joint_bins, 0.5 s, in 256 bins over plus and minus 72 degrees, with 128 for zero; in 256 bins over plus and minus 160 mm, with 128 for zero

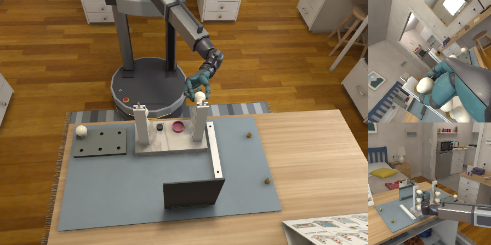R joints -32 80 189 87 62 7, 804 262 239, 99 12 -5, 12 -99 3, 36, tips 16 17 122, 24 68 123, 6 67 123, -8 29 64, -17 31 56. Torso joints 638. Base. Camera 1414 148 973, -56 6 -83, 4 100 5

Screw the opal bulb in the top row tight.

133 139 111 188 108 158 58 128 128 128 128 128 128 128 128 128 128 128 128 128 128 128 128 128 128 128
